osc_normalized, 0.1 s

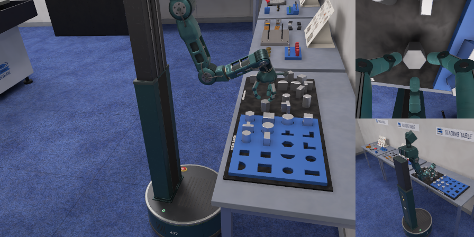R 453 90 911, 0 0 -100, -29 -96 0, 49, tips 0 -33 152, 28 16 153, -28 16 152. Base. Camera 579 -1426 1708, -32 79 -51, 94 32 -10

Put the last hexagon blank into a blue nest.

[0.001, 0.001, -0.051, 0.000, 0.000, 0.000, 0.33, 0.000, 0.000, 0.000, 0.000, 0.000, 0.000, 0.000, 0.000, 0.000, 0.000, 0.000, 0.000]
